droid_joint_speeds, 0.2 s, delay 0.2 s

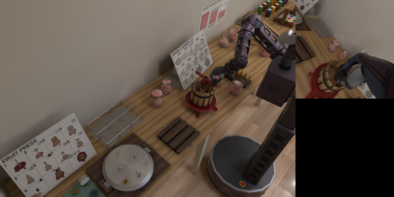R joints 127 -4 -101 118 83 -76 117, 351 144 291, 0 1 -100, 99 12 0, 18, tips 13 23 104, 18 53 105, 6 53 105, -8 36 46, -19 36 42. Torso joints 640. Base. Camera 9 1264 1331, 41 -54 -74, -79 -61 0

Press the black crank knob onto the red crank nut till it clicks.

[0.02, 0.01, 0.01, 0.03, -0.02, 0.00, 0.02, 0.94, -0.005, -0.057, 0.026, 0.000, 0.028, 0.015, 0.002, 0.030, 0.011, -0.005, -0.001, 0.001, 0.000, 0.000, 0.000, 0.001, 0.000, 0.000, 0.00]
